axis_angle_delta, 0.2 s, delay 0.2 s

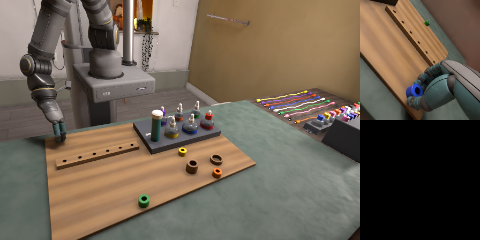R 310 -242 764, 0 0 -100, 100 1 0, 23, tips 12 21 105, 17 56 106, 3 57 105. Base. Camera 919 -292 1177, -64 57 -51, 60 79 13

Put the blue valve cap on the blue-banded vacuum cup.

position: 0.3 0.6 2.5; rotation: 0.05 -0.02 1.00 0.5; gripper: 0.4; thumb: 0.3 2.0 -0.6; index: -0.1 -1.4 -0.6; middle: 0.0 -0.6 -0.3
base: 0.0 0.0 0.0
